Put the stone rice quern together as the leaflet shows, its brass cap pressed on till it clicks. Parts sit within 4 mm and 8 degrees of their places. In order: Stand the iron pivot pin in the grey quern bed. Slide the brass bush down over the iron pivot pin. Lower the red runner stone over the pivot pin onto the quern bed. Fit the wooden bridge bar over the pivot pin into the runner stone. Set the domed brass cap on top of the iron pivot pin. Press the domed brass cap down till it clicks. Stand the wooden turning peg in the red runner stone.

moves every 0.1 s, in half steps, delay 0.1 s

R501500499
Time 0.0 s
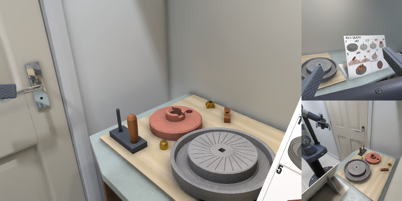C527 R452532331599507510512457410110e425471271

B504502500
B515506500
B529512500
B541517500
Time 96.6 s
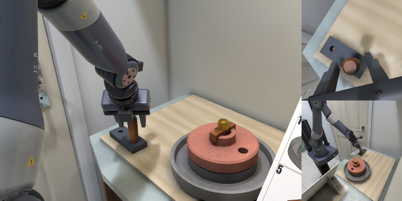C527 R485600416504587549600500492049e465481341

hold
hold
R499498499500500500460
R499498499500500500460
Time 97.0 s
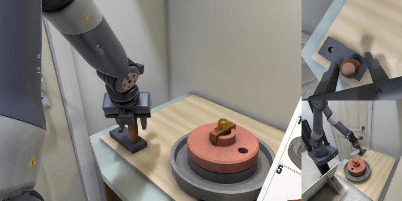C527 R485601416504587549600500492047e465481341

R500498497500500500460
R500498497500500500462
hold
hold
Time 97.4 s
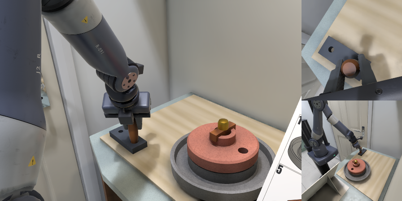C527 R485601416504587549600500492026e465481341

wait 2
R501492499
R501482499499500501500
R500470497
R502458496
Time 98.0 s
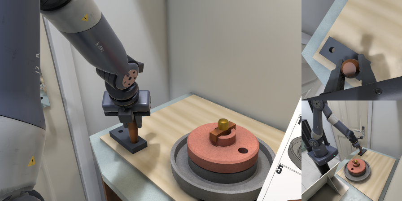C527 R485598416503587548600501492026e464480339

R512446492
R524436485500504500500
R542428474500512500500
R556422463500516500500
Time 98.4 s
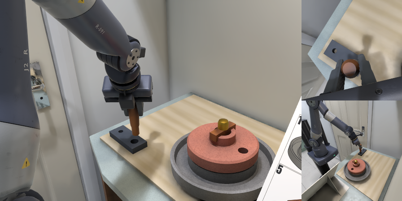C527 R487588415504587548600501491026e463476331

R566424457500520500500
R571430455500522500500
R575434454500524500500
R579440450499526499500
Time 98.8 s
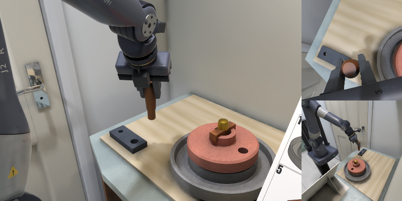C527 R503570405512587547597501474026e460472315

R581446448499526499500
R582450447500528500500
R586460446500528500500
R589468443499526499500
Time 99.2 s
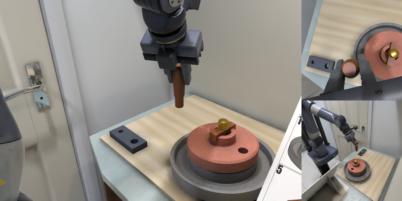C527 R520559393521587544589501455026e459471309

R591486442499526499500
R589506443500524500500
R578534451500522500500
R565560458499522499500
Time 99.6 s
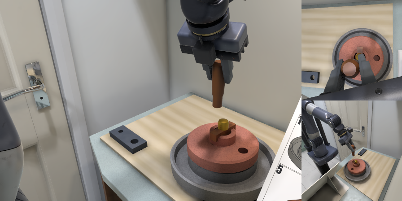C527 R538556382528588540581501441026e462471310

R542576471500518497500
R523582481500514497500
R510564490500508500500
R502540496500504500500
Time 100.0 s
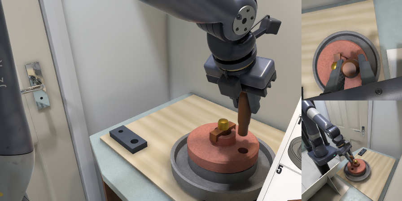C527 R548574375534587535572500430026e472474316

R500520497
hold
hold
hold
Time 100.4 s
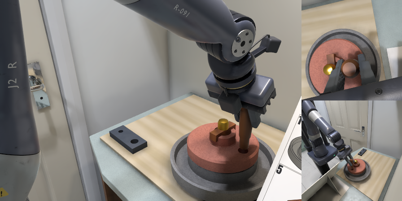C527 R548577375534587535571500430026e473474317

R499500499
R497504497
R497508497499500499500
R499510499
R499510499
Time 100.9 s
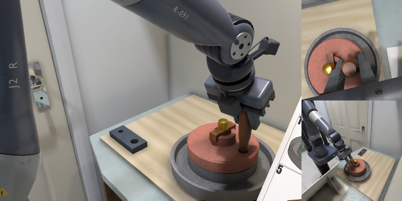C527 R548579375535587534571500430026e474474317

R500510497
R500510497
R499510499
R500510500
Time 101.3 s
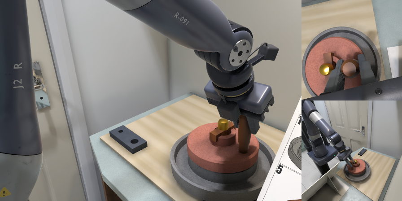C527 R548581375535587534571500430026e475475318

R500510500
R500510497
R500512497
R499510499
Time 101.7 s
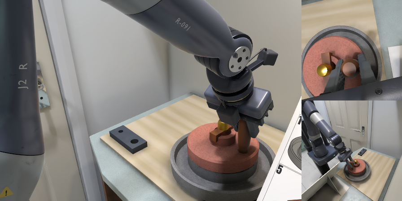C527 R548584375535587534571500430026e477476319

R499506499
R499502499500500500512
hold
hold
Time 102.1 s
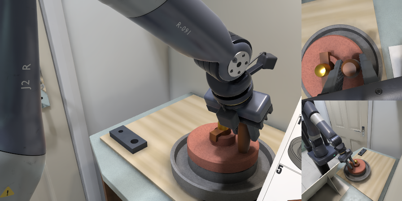C527 R548585375535587534571500430038e477476319

hold
hold
hold
R497488494500500500522
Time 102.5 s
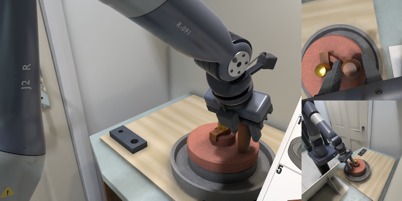C527 R548585375534587534571500430038e477476319

R493476493
R488456487
R484438483
R481424480
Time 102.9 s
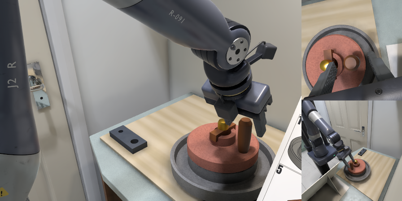C527 R546576372535587534571499430060e470473314

R479420478
R479422478
R482432481
R488450487
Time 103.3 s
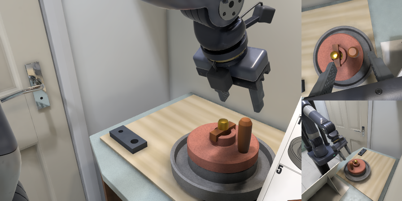C527 R541560368535587534571499429060e458471306

R492468491
R496486496
hold
hold
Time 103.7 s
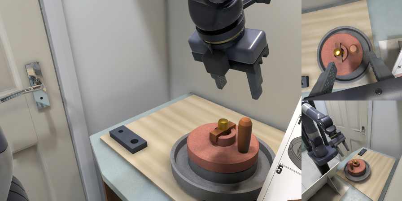C527 R540555367535587534571499429060e456470304

R501500499500498500500
hold
hold
hold
hold
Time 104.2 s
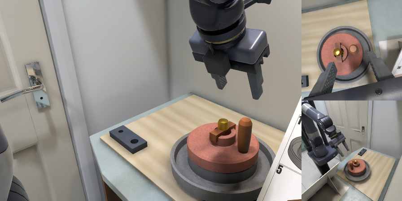C527 R540555367534587534571499430060e456470304

hold
hold
hold
hold
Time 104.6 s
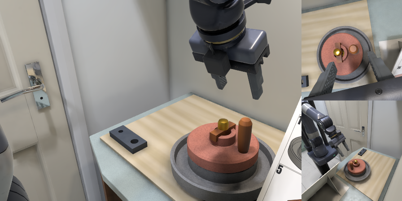C527 R540555367534587534571499430060e456470304

hold
hold
hold
hold
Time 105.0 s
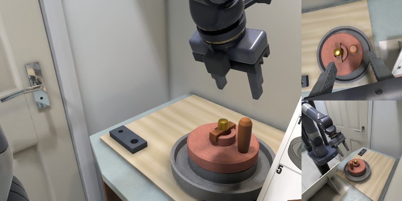C527 R540555367534587534571499430060e456470304

done
